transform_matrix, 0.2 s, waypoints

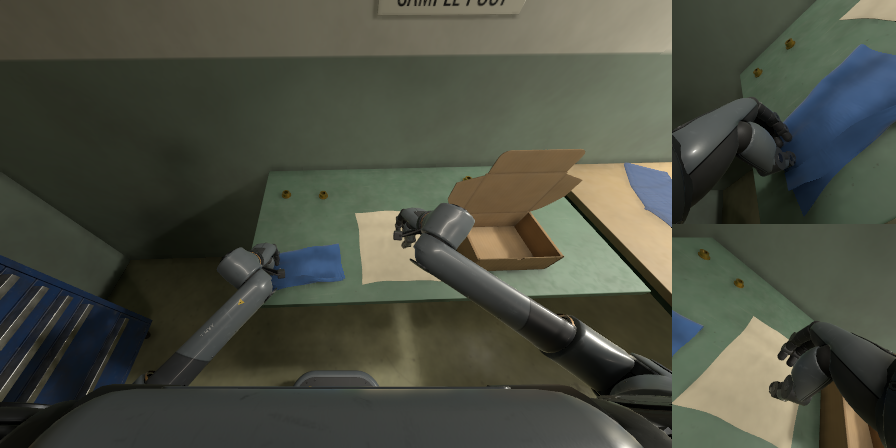R 496 -195 157, 1 2 -100, 100 1 1, 36, tips 17 21 123, 26 73 124, 6 73 125, -15 74 120. L 461 203 34, -2 0 -100, -100 0 2, 16, tips 16 -31 123, 25 -63 125, 6 -63 125, -14 -63 121. Base. Head 0 52. Camera 125 0 691, 61 0 -79, 0 -100 0
right matrix: -0.011 1.000 0.015 0.496 1.000 0.011 0.018 -0.195 0.018 0.015 -1.000 0.157; gripper: 0.036; thumb: 0.017 0.021 0.123; index: 0.026 0.073 0.124; middle: 0.006 0.073 0.125; ring: -0.015 0.074 0.120
left matrix: 0.001 -1.000 -0.020 0.461 -1.000 -0.001 -0.003 0.203 0.003 0.020 -1.000 0.034; gripper: 0.016; thumb: 0.016 -0.031 0.123; index: 0.025 -0.063 0.125; middle: 0.006 -0.063 0.125; ring: -0.014 -0.063 0.121
base: 0.000 0.000 0.000
head: 0.001 0.909

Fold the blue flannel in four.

right matrix: -0.011 1.000 0.014 0.496 1.000 0.011 0.018 -0.195 0.018 0.015 -1.000 0.156; thumb: 0.017 0.020 0.123; middle: 0.006 0.073 0.124
left matrix: 0.001 -1.000 -0.019 0.463 -1.000 -0.001 -0.003 0.204 0.003 0.019 -1.000 0.029
